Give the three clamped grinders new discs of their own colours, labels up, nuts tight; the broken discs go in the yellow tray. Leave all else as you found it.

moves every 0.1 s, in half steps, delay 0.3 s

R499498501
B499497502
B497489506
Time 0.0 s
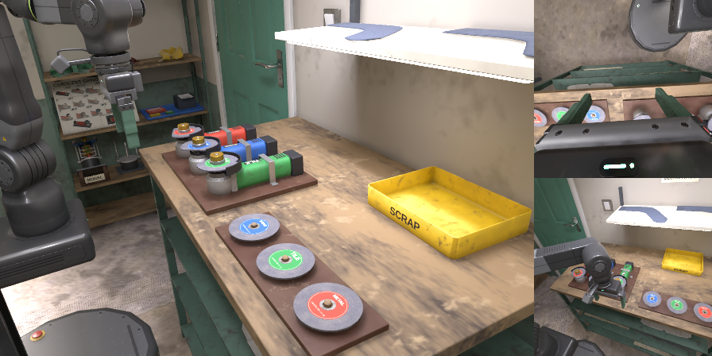C525 R427564446500600500454500589110e350486494

B495478511
B493466517
B490456523
B488448527
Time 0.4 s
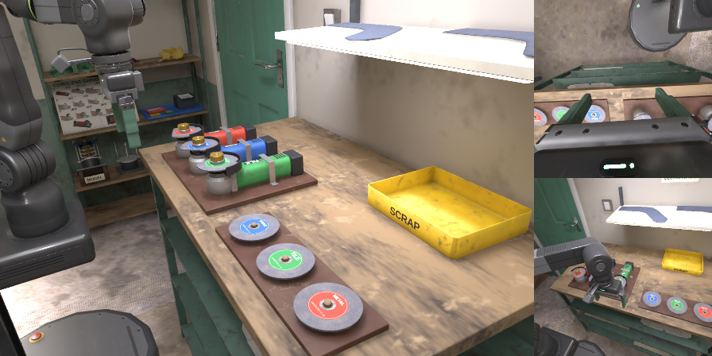C525 R428563444500600500453500588110e351486490

B487442530
B487438533
B487435535
B486434535
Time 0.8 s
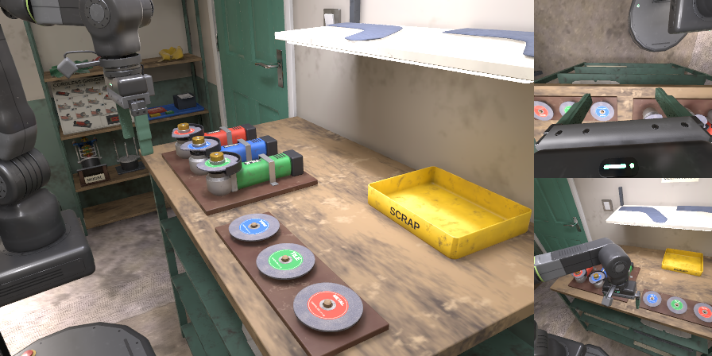C525 R438563431500600500446500584110e357486471

B486435534
R499500501 B487438533
B488443530
B489450526
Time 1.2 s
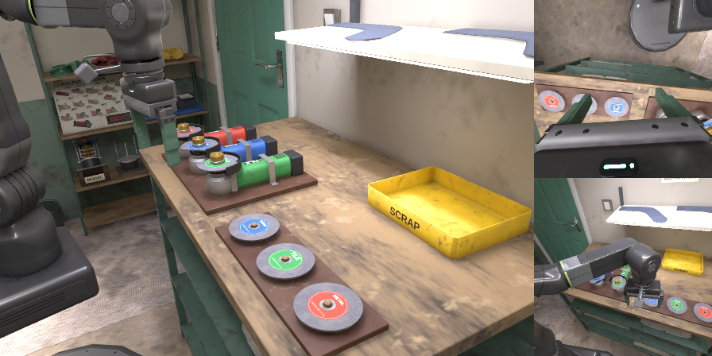C525 R452564415500600500438500578110e367486447

B491459522
B493469517
B495479511
hold
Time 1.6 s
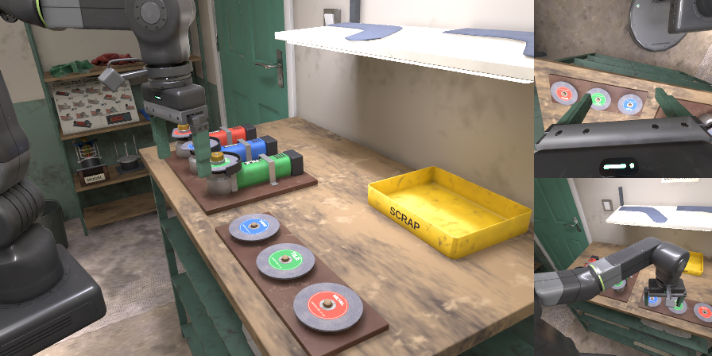C525 R464564404500600500432500573110e377486430

hold
hold
hold
hold
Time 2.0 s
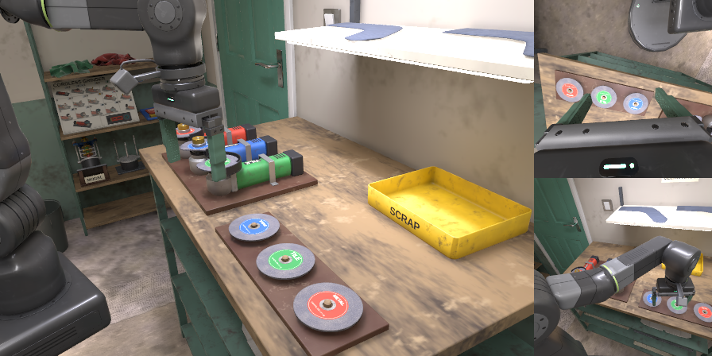C525 R467564402500600500430500572110e379486425

hold
hold
R499502516500514500460
R501504531500532500460
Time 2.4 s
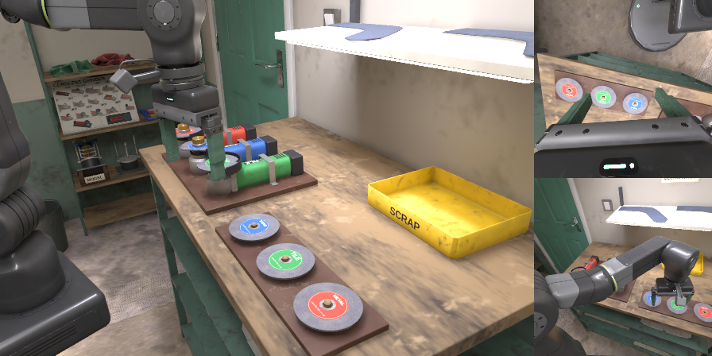C525 R467564402500600500430500572110e379486425

R501508552500556500460
R501512566500572500500
R503514576500580500460
R503514576500584500472
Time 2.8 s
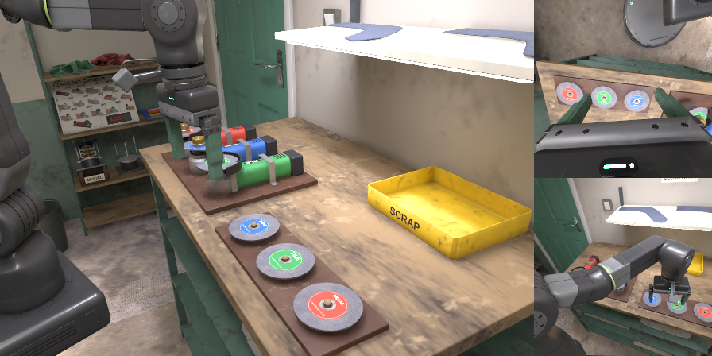C525 R467565408500600500448500586098e379486426

R503512576500584500500
R503512576501584499500
R503514576501584499500
R501514578500584500500
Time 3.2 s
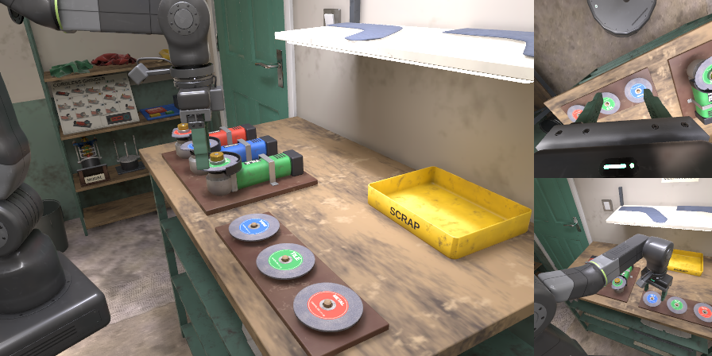C525 R468568424500600499506501600064e379486428

R503514579500584500500
R504512578501586499500
R503512576501586499500
R503514576501586499500
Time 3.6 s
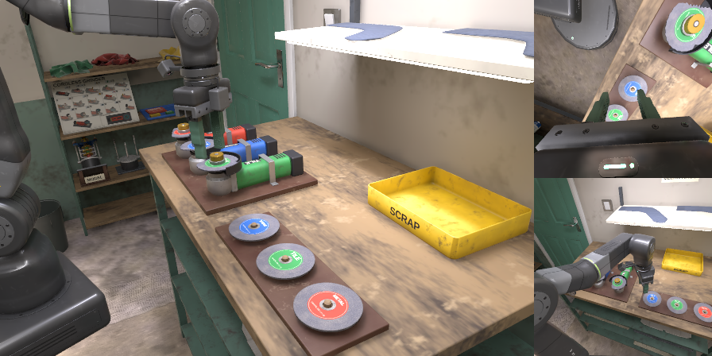C525 R469571440500600499562501578048e381486431

R504514578501586499500
R503514579503586500500
R503514579501586501500
R503514579500588500500
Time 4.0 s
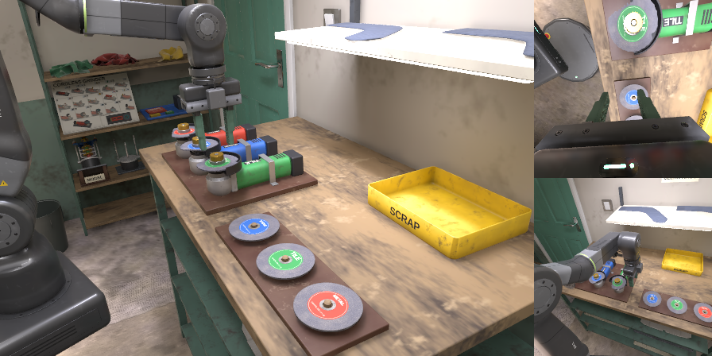C525 R469574457500600499597500526048e384487436

R503514579500588500500
R503512573501584499500
R502510557501566499500
R500506538501544499500
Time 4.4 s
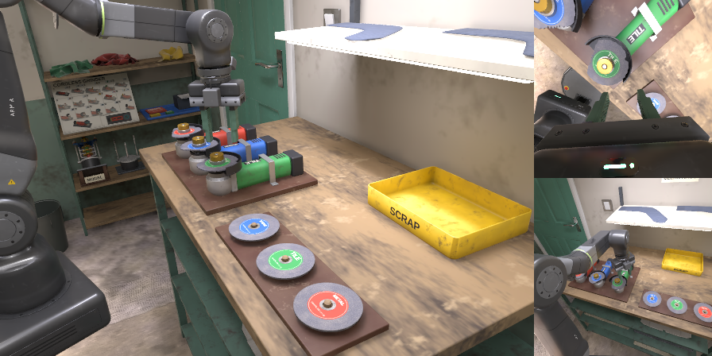C525 R470577474500600499593500463048e389489442

R498502520500522500500
R497500506500508500500
hold
hold
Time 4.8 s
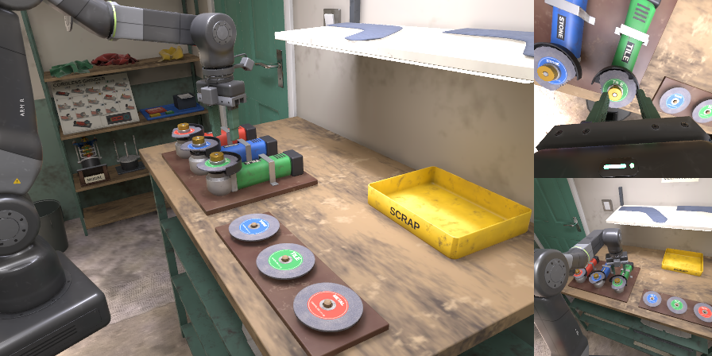C525 R471579483500600499575500433048e392490446

hold
hold
hold
R497498497
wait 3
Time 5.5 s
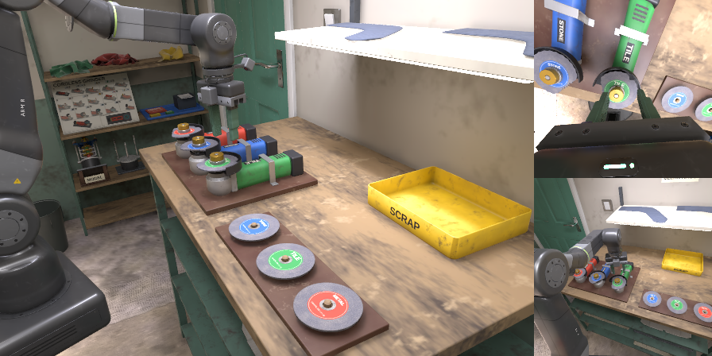C525 R471579483500600500574500433048e391490446

R486510498
R473524497
R467538497
R470546497
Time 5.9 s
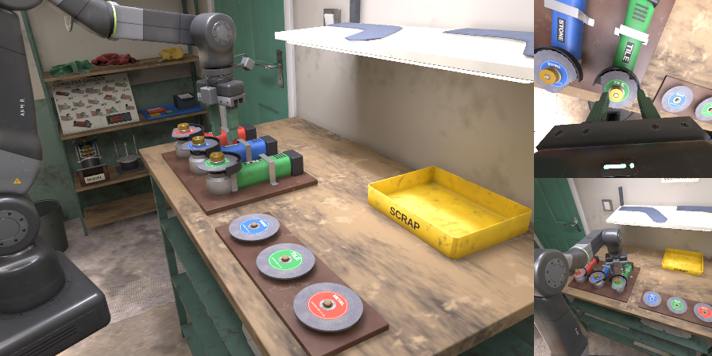C525 R470580483500600500574500433048e391490446

R480542498
R491532497
R499516499
hold
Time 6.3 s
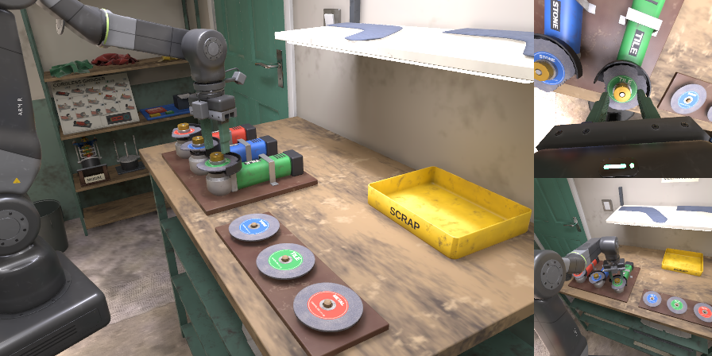C525 R464588482500600500574500433048e390489446

R499498499
R499498499500500500460
R499500499500500500460
R499500499500500500460
R499498499500500500460
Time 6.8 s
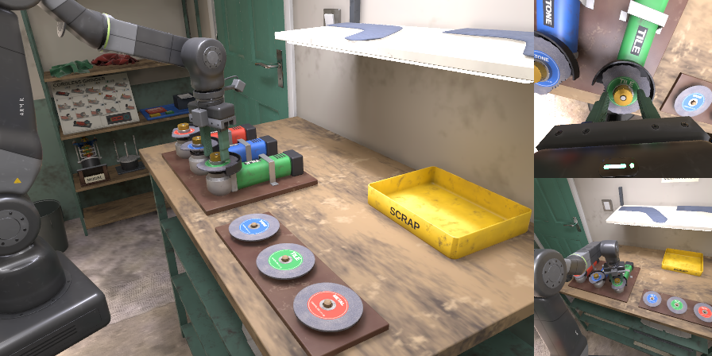C525 R464591482500600500574500433048e390490446

R497498500
hold
hold
hold
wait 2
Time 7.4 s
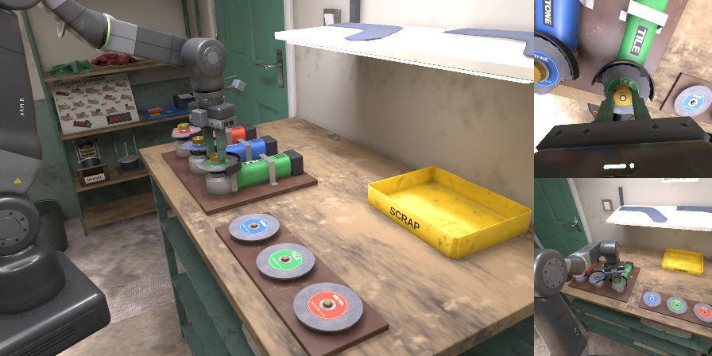C525 R464591482500600499574500433029e390490446

R497498500500456500500
R497498500500412500500
R497498500500394500500
R497498500501394501500
R497498500501392501500
R497498500501392501500
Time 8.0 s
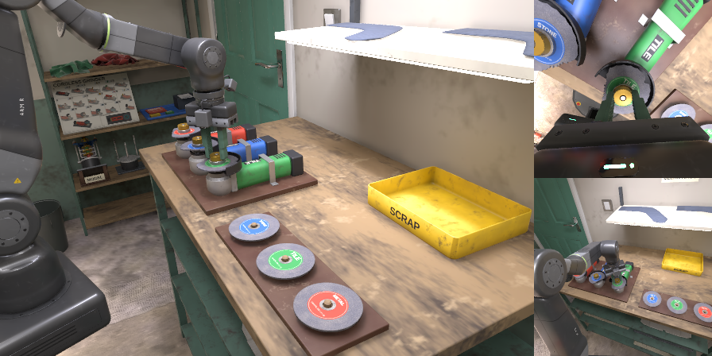C525 R464591482500600499597500477029e390490446

R497498500501394501500
R497498500500394500500
R497498500500392500500
R497498500499392501500
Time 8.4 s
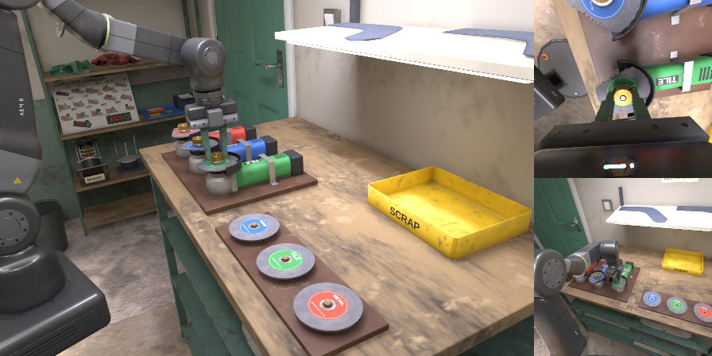C525 R464591482501600500585500552029e390490446

R497498500499394501500
R497498500499394501500
R497498500499392501500
R497498500499392501500
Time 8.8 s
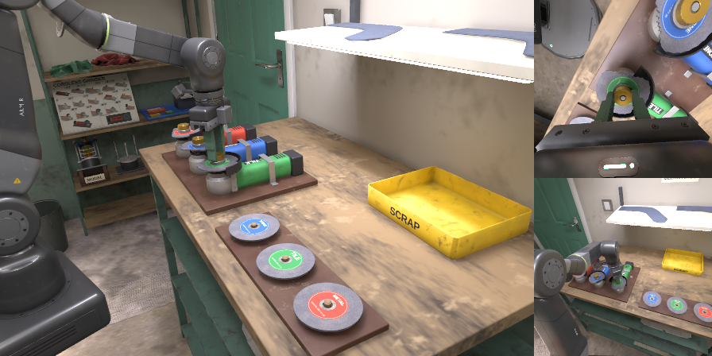C525 R464591482501600500523500597029e390489446

R497498500499394501500
R497498500499394501500
R497498500500392500500
R497498500500392500500
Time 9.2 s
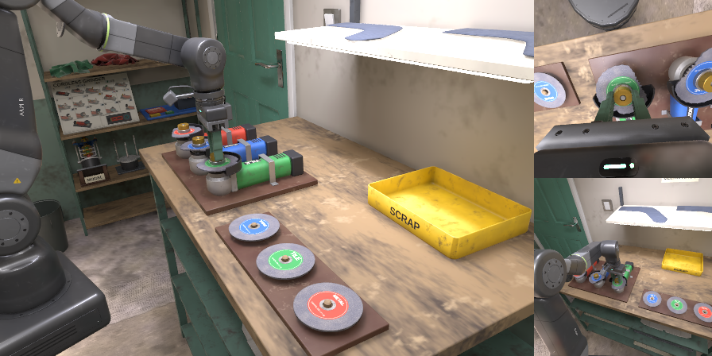C525 R464591482500600500447500585029e390490446

R497498500500394500500
R497498500500394500500
R497498500500392500500
R497498500500392500500
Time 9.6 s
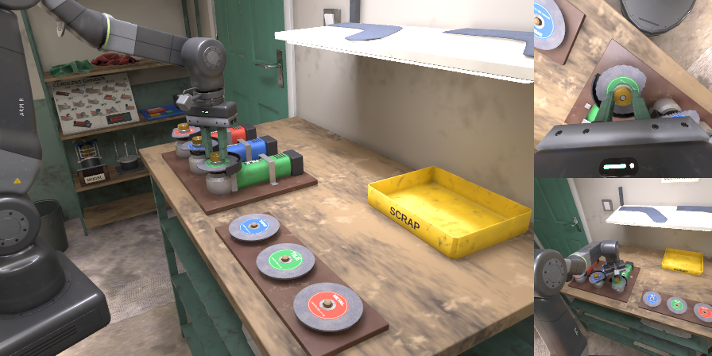C525 R464591482500600500403500523029e390490446

R497498500500392500500
R497498500500394500500
R497498500500394500500
R497498500500392500500
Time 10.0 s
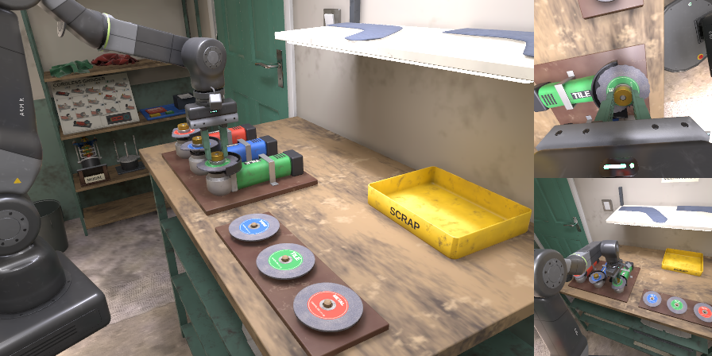C525 R464591482500600500415500447029e390490446

R497498500500392500500
R497498500500394500500
R497498500500394500500
R497498500500400500500
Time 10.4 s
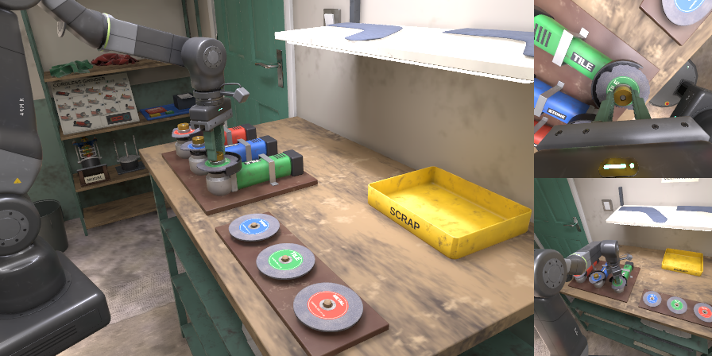C525 R464590482500600500477500403029e390490446

R497498500500436500500
R497498500500476500500
hold
hold
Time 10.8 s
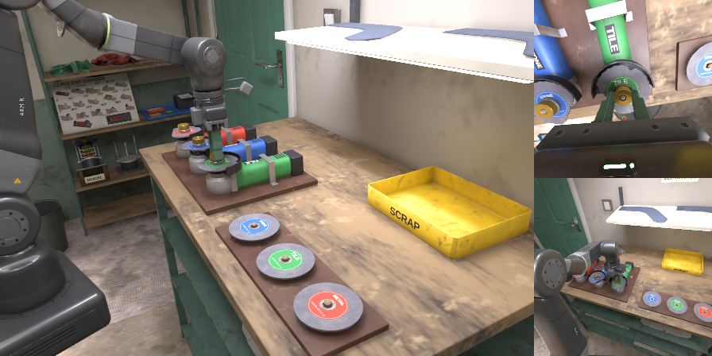C525 R464590482500600500542500409029e390490446

R497498500500500500512
hold
hold
hold
R499498499500508500500
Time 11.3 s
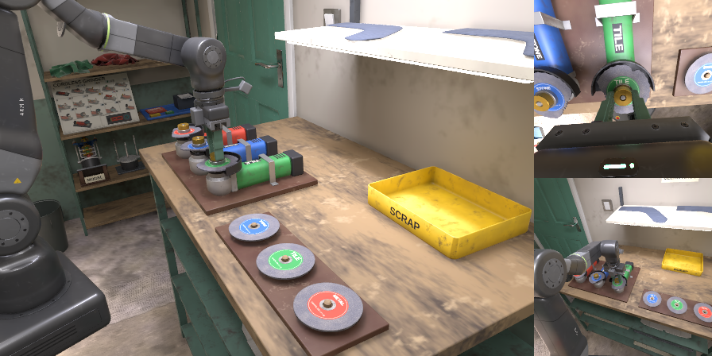C525 R464590482500600500544500410029e390490446

R500498500500546500500
R500500500500588500500
R499500499500608500500
R499500499500612500500
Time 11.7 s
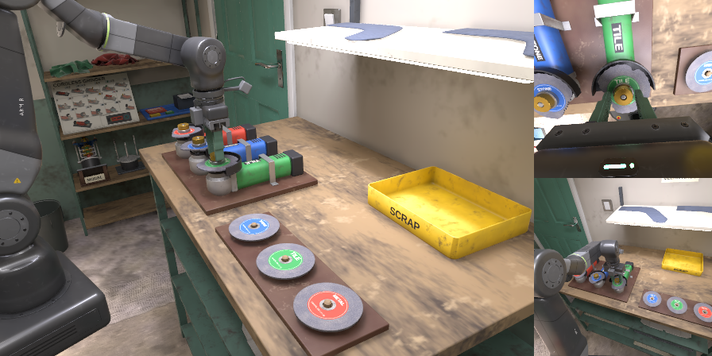C525 R464590482500600500531500405041e390490446

R499498499500612500500
R499498499499610499500
R499498499499610499500
R499500499500612500500
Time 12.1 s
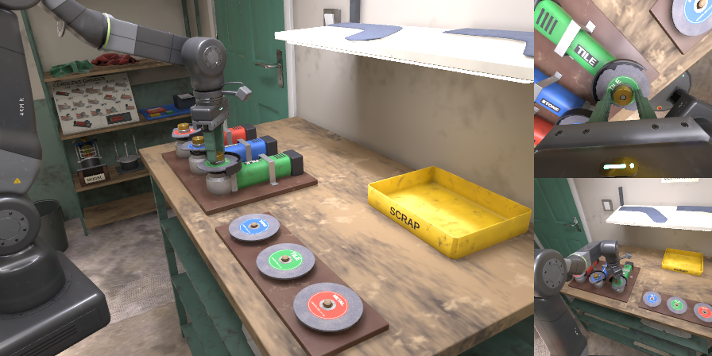C525 R464590482499600500453500412041e390490446

R499500499501612499500
R499498499500612500500
R497498500500612500500
R500500500500612500500
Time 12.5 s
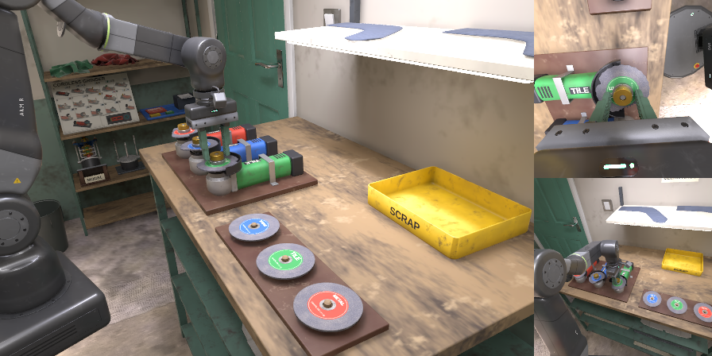C525 R464591482500600500404500474041e390489446

R500500500500610500500
R499498499500610500500
R497498500500612500500
R497498500500612500500
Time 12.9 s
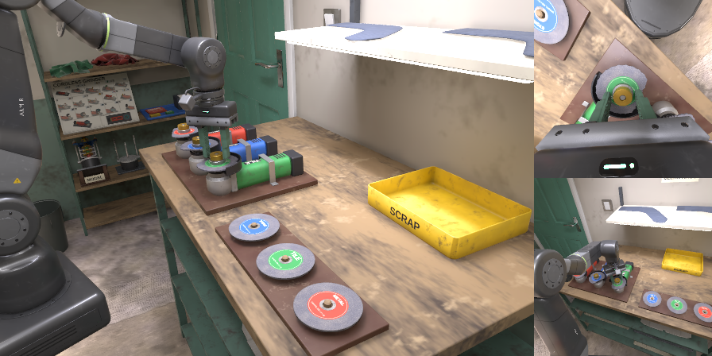C525 R464590482500600500415500552041e390490446

R499498499500612500500
R499500499500612500500
R499500499500612500500
R499500499500610500500
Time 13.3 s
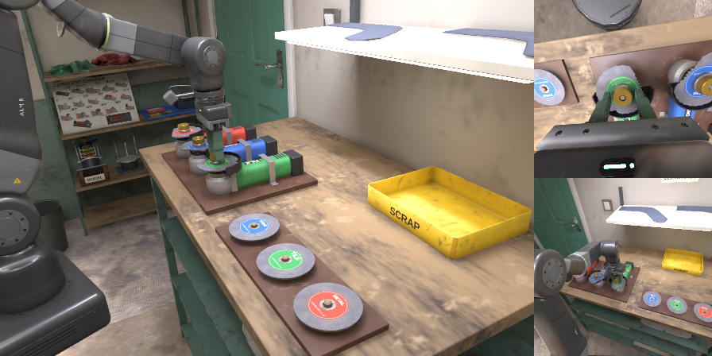C525 R464590482500600500480500598041e390490446

R499498499500610500500
R497498500500604500500
R499498501500566500500
R500498500500526500500
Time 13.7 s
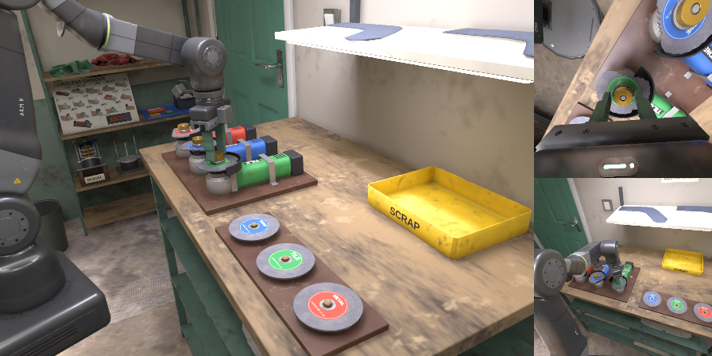C525 R464590482500600500558500582041e390490446

hold
R499500499501500499460
hold
hold
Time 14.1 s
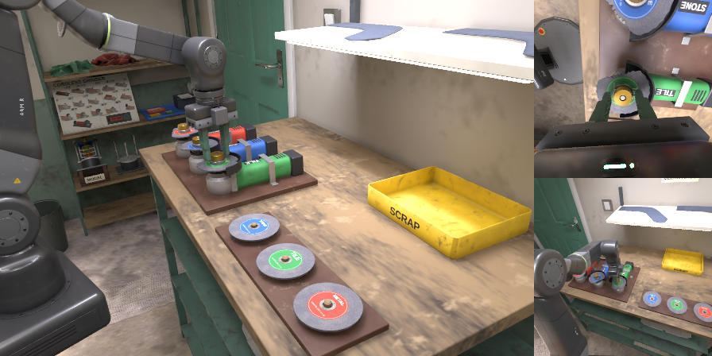C525 R464590482499600500580501560041e390490446

hold
hold
hold
R499498499500492500500
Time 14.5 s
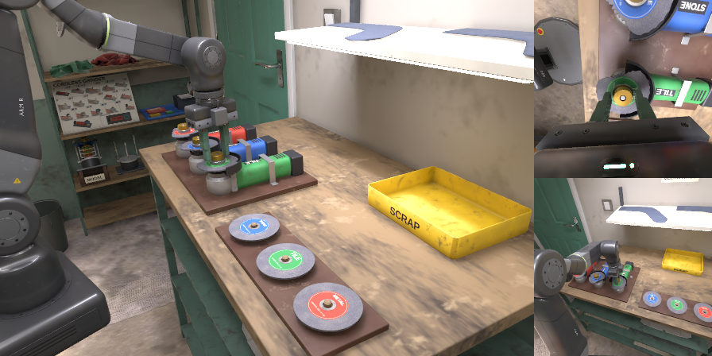C525 R464590482500600500579500561031e390489446

R499498499500454500500
R499498499500412500500
R499498499499392499500
R499498499499390499500
R499498499500390500500
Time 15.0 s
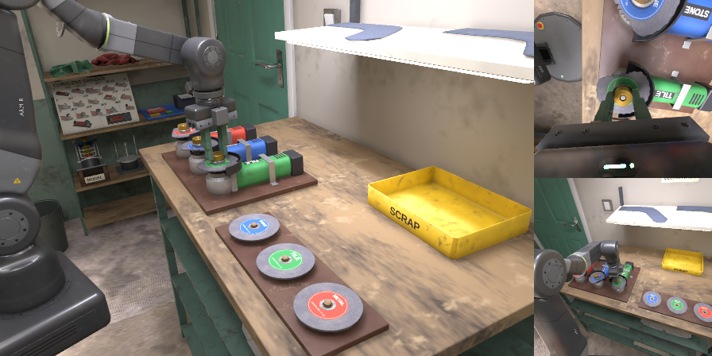C525 R464590482500600500564500577031e390489446

R499498499499388501500
R499498499500388500500
R497498500500388500500
R497498500500388500500
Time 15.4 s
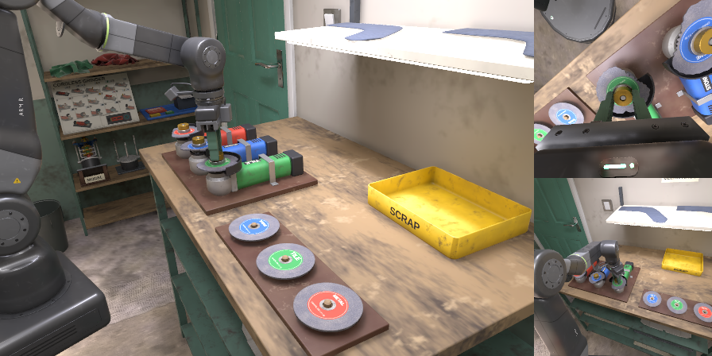C525 R464590482500600500488500599031e390490446

R497498500500388500500
R497498500500388500500
R497498500500388500500
R497498500500390500500
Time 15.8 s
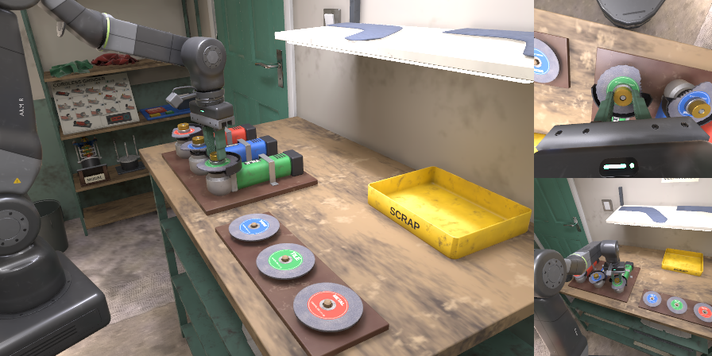C525 R464590482500600500419500559031e390489446

R497498500500390500500
R497498500500388500500
R497498500500388500500
R497498500500388500500
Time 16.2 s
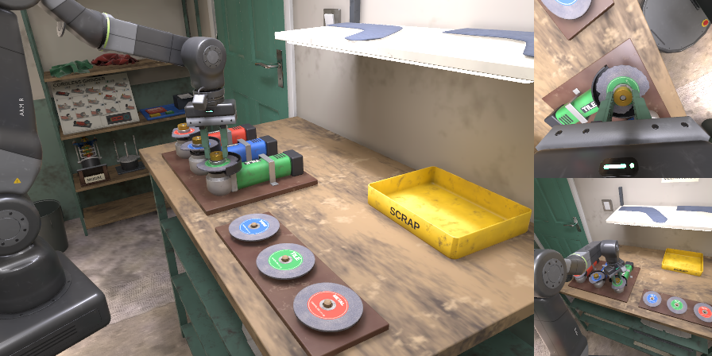C525 R464590482500600500402500482031e390489446

R497498500500388500500
R497498500500388500500
R497498500500388500500
R497498500500388500500
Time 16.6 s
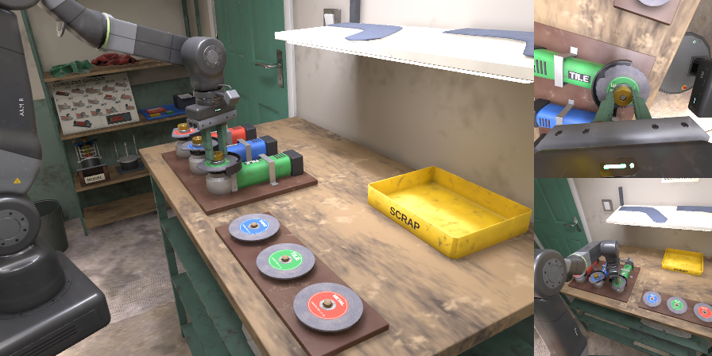C525 R464590482500600500447500415031e390489446

R497498500500396500500
R497498500500434500500
hold
R497498500500496500500
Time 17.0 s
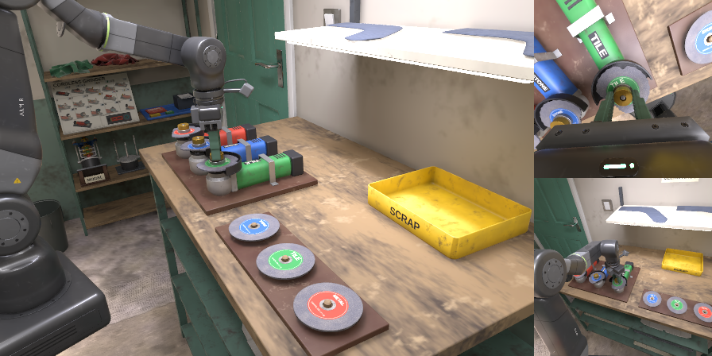C525 R464590482500600500525500403031e390489446

hold
hold
R497498500500500500511
hold
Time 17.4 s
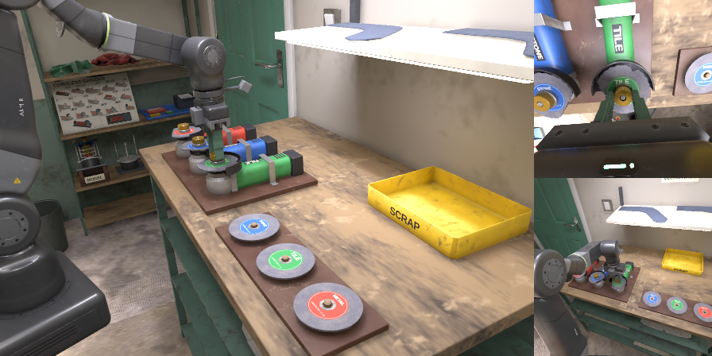C525 R464590482500600500544500410031e390489446

hold
hold
R499498499500508500500
R499500499500546500500
R499500499500588500500
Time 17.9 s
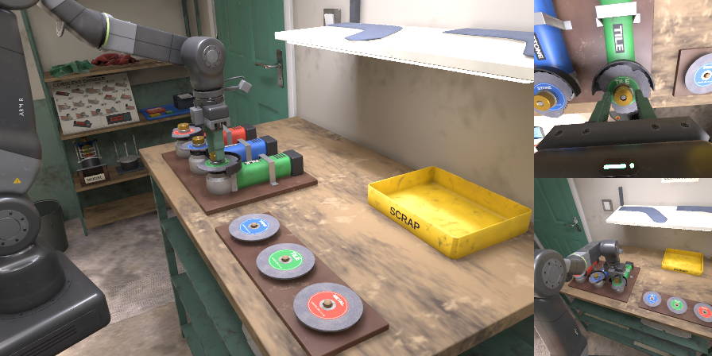C525 R464590482500600500544500410042e390489446

R499498499500608500500
R499498499500612500500
R499498499500612500500
R499500499500610500500
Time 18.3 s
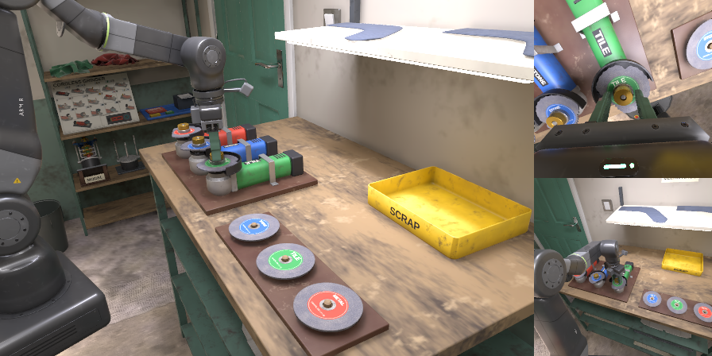C525 R464590482500600500492500400042e390489446

R500500500500610500500
R500500500500612500500
R497498500500612500500
R497498500500612500500
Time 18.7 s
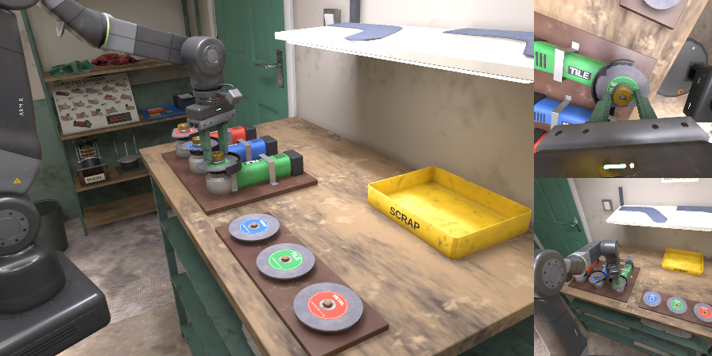C525 R464590482500600500422500437042e390489446

R499498499500612500500
R499500499500612500500
R499500499500610500500
R499498499500610500500
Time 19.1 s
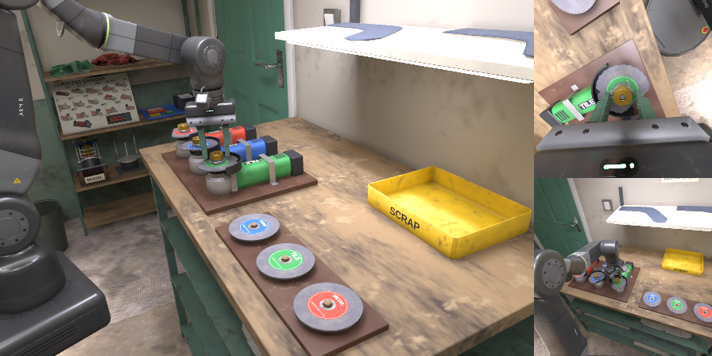C525 R464590482500600500401500514042e390489446

R499498499500612500500
R497498500500612500500
R497498500500612500500
R500498500500612500500
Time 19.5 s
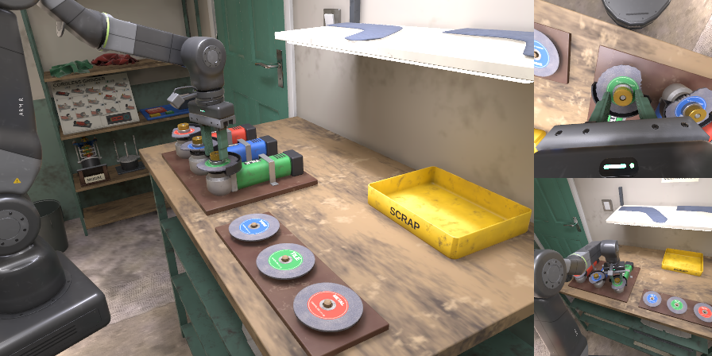C525 R464590482500600500443500582042e390489446

R500500500500610500500
R499500499500610500500
R499500499500612500500
R499498499500604500500
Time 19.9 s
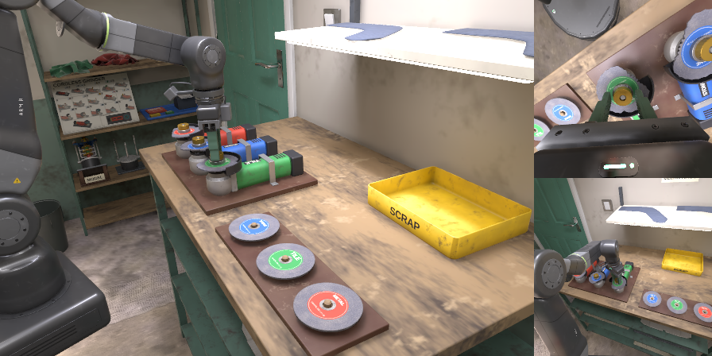C525 R464590482500600500521500598042e390489446

R499498499500566500500
hold
R497500500500504500500
R497500500500500500460
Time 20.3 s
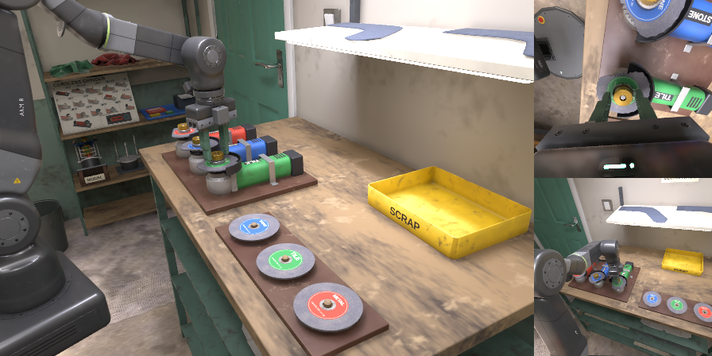C525 R464590482500600500578500562042e390490446

hold
hold
hold
R499498499
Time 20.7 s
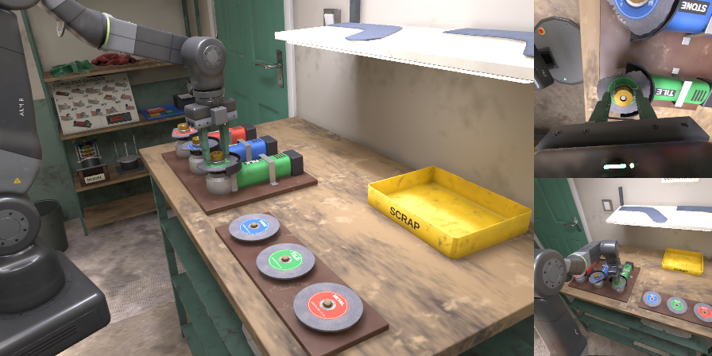C525 R464590482500600500579501561038e390490446

hold
R499498499500492500500
R499498499500454500500
R499498499500414500500
R499498499500394500500
R499498499500390500500
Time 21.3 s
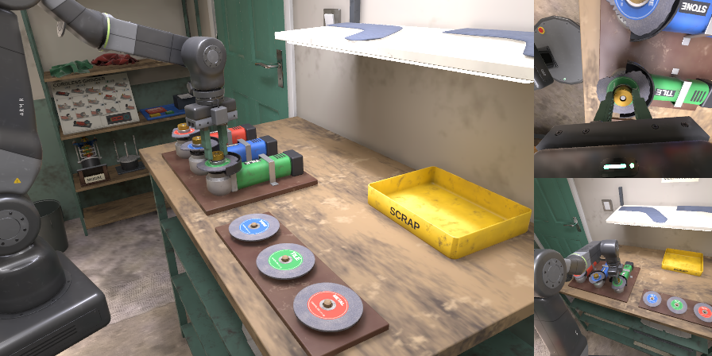C525 R464590482500600500575500566031e390490446

R499498499500388500500
R500498500500388500500
R500498500500388500500
R500498500500388500500
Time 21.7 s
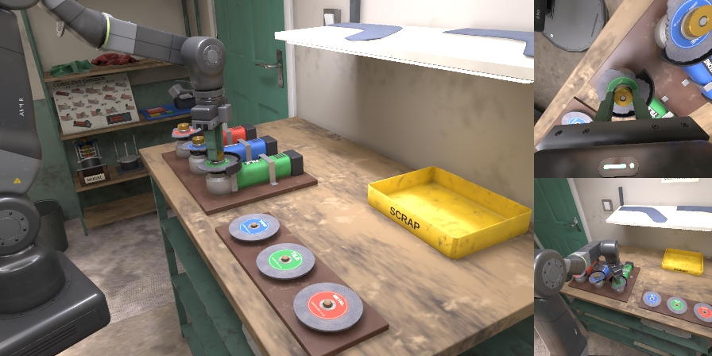C525 R464590482500600500509500600031e390489446

R500498500500388500500
R499498501500388500500
R499498501500388500500
R499498501501388501500
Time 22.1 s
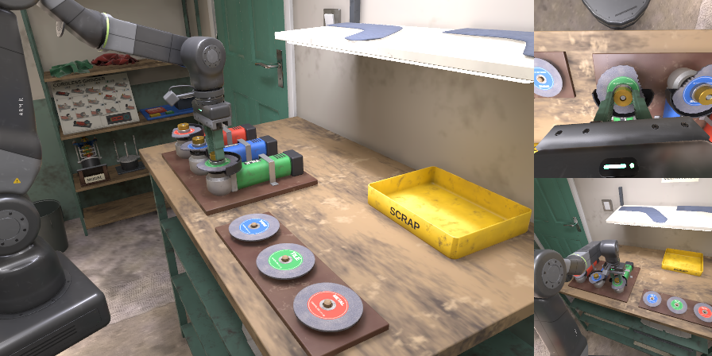C525 R464590482500600500433500574031e390489446

R499498501500390500500
R499498501500390500500
R499498501500388500500
R497498500500388500500
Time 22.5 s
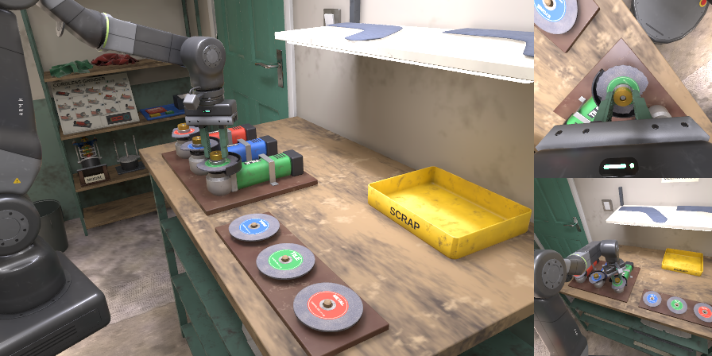C525 R464590482500600500400500501031e390489446

R497498500500388500500
R497498500499388501500
R497498500499388501500
R497498500500388500500
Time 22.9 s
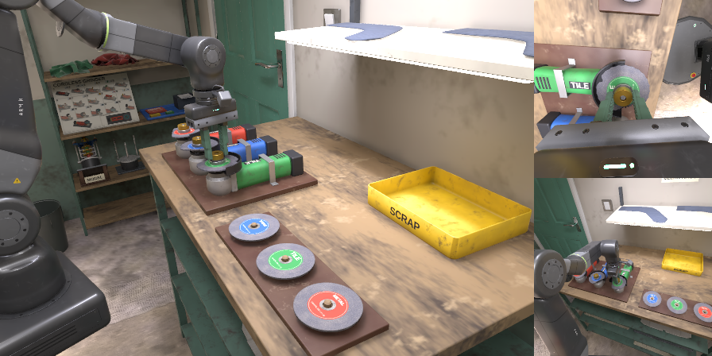C525 R464590482501600500430500428031e390489446

R497498500500388500500
R497498500499396501500
R496498499500434500500
R496498499500476500500
